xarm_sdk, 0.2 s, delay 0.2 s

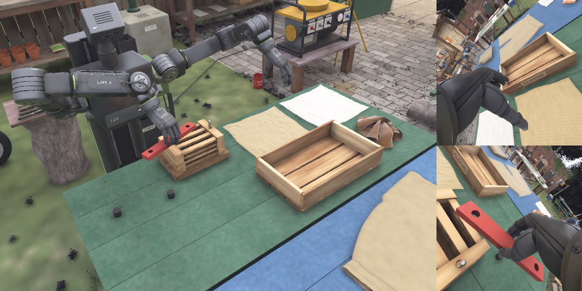R 448 14 184, 0 0 -100, 96 29 0, 26, tips 12 20 104, 17 59 106, 4 59 106, -10 59 102, -23 53 92. L 477 455 251, 0 -1 -100, -98 -21 0, 81, tips 13 10 103, 18 -89 104, 3 -90 105, -11 -90 102, -24 -88 86. Base. Camera 1329 -386 858, -67 44 -60, 59 80 -6
right.set_servo_cartesian([448.2, 14.0, 183.8, 179.9, 0.1, 106.9])
right.set_gripper_position(271)
right.move_thumb(12.5, 20.3, 104.3)
right.move_index(16.8, 58.7, 105.5)
right.move_middle(3.8, 58.5, 105.8)
right.move_ring(-10.4, 58.5, 101.7)
right.move_little(-23.4, 53.2, 92.0)
left.set_servo_cartesian([477.3, 455.3, 250.5, 179.9, -0.4, -77.9])
left.set_gripper_position(850)
left.move_thumb(12.7, 10.4, 103.3)
left.move_index(17.7, -89.1, 104.2)
left.move_middle(3.3, -89.6, 105.2)
left.move_ring(-10.5, -90.1, 102.1)
left.move_little(-23.7, -87.9, 85.7)
base.move(0.0, 0.0, 0.0)

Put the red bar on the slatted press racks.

right.set_servo_cartesian([407.0, 84.0, 183.8, 180.1, 0.0, 93.2])
right.set_gripper_position(118)
right.move_thumb(14.6, 55.2, 88.5)
right.move_index(16.7, 36.9, 97.8)
right.move_middle(4.2, 45.9, 101.4)
right.move_ring(-10.0, 54.3, 100.6)
right.move_little(-23.4, 53.2, 91.9)
left.set_servo_cartesian([477.2, 455.2, 250.6, 179.9, -0.5, -78.0])
base.move(0.3, 0.1, 0.0)
